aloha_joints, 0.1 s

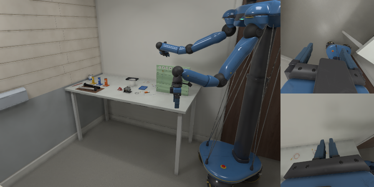R joints 22 56 45 -57 -105 -106, 575 -605 377, -45 -69 -57, -89 42 19, 16. L joints 15 25 86 0 -111 -15, 561 348 202, 0 0 -100, 0 -100 0, 94. Torso joints 771. Base. Camera 691 1508 716, 9 -93 -36, -100 -9 -2
[0.270, 0.445, 1.500, 0.000, -1.945, -0.270, 1.00, 0.375, 0.973, 0.787, -0.989, -1.840, -1.852, 0.17, 0.771, 0.000, 0.000, 0.000]

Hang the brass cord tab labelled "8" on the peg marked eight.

[0.271, 0.442, 1.506, 0.001, -1.947, -0.271, 1.00, 0.376, 0.967, 0.803, -0.991, -1.844, -1.860, 0.17, 0.771, 0.007, -0.050, 0.001]
